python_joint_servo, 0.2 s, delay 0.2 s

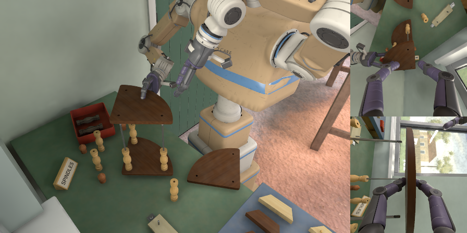R joints 28 39 -79 130 35 -20 23, 392 -36 286, 73 68 7, -6 -5 100, 5, tips 0 -11 145, 0 11 146. L joints 137 30 -91 123 -71 24 62, 353 115 409, 33 -28 -90, 65 76 0, 41, tips 0 29 146, 0 -28 147. Torso joints 512. Base. Camera 687 590 802, -42 -62 -66, -83 56 0
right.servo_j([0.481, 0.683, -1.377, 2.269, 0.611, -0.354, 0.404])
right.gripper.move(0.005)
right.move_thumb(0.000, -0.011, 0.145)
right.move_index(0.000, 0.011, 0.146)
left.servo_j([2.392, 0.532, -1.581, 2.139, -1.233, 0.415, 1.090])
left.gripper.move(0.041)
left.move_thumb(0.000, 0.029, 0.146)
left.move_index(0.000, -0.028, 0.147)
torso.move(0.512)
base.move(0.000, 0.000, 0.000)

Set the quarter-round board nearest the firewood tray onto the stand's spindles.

right.servo_j([0.458, 0.680, -1.383, 2.235, 0.620, -0.304, 0.402])
right.gripper.move(0.000)
right.move_thumb(0.000, 0.021, 0.126)
right.move_index(0.000, -0.033, 0.113)
